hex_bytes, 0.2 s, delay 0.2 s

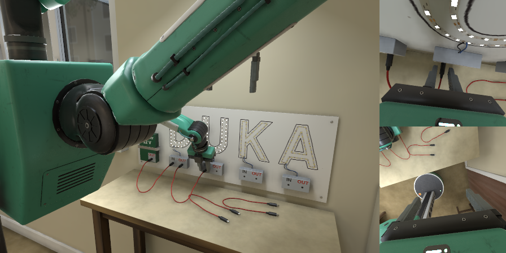R 104 42 623, 0 100 0, 84 0 -54, 110. L 67 430 999, 18 91 38, 90 0 -44, 26. Camera 532, 0 23 97, 100 0 0

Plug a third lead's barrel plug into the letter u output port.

80180080080080080000077C7206058017C3807C41
